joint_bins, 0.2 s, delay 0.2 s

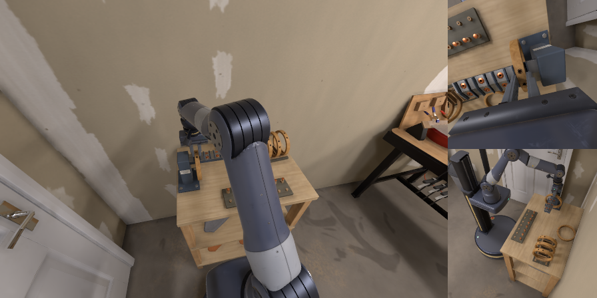R joints -18 42 63 0 74 16, 573 171 184, 1 0 -100, -4 100 0, 19. Torso joints 539. Base. Head -10 43. Camera 23 140 711, 72 -12 -68, -17 -99 0

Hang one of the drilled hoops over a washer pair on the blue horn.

128 128 128 128 129 128 80 128 128 128 128 128 128
